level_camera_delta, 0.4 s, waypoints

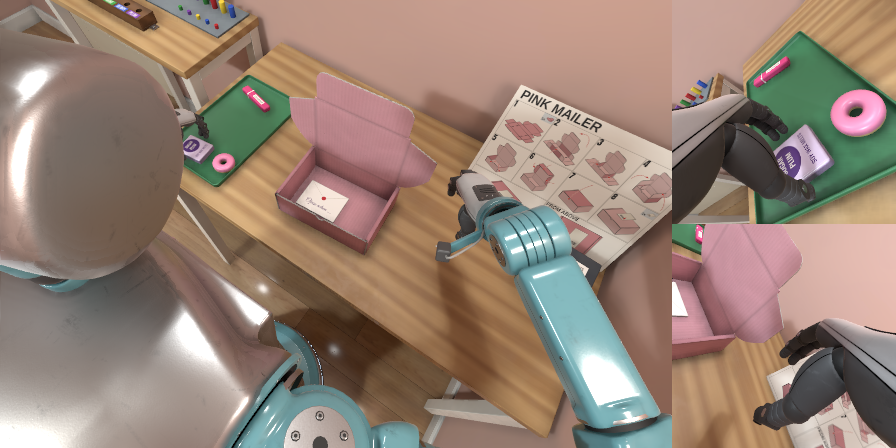R 232 534 296, 9 98 16, 0 -16 99, 71, tips 15 4 124, 21 89 125, 4 90 125. L -360 718 595, -1 100 0, -46 0 -89, 72, tips 15 -3 125, 21 -90 125, 4 -91 125. Base. Camera 1553, 2 89 45, 100 -2 0

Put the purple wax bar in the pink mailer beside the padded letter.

R500500500500500500501t500500500i500500500m500500500 L500514500500500500501t500500500i500499500m500501500 B500500500
